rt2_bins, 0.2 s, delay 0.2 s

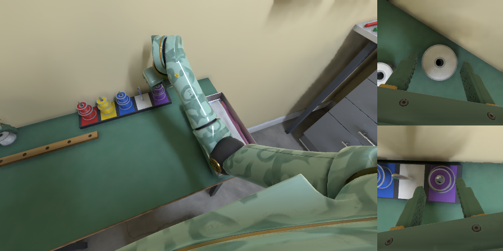R 608 -80 95, 48 13 -87, 26 -96 0, 45. L 620 472 34, 47 16 -87, 33 -94 1, 63. Base. Head -20 57. Camera 146 -24 524, 51 -19 -84, -35 -94 0

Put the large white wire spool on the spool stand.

0 124 127 135 128 128 128 151 128 128 127 128 128 128 109 128 128 128 128 128
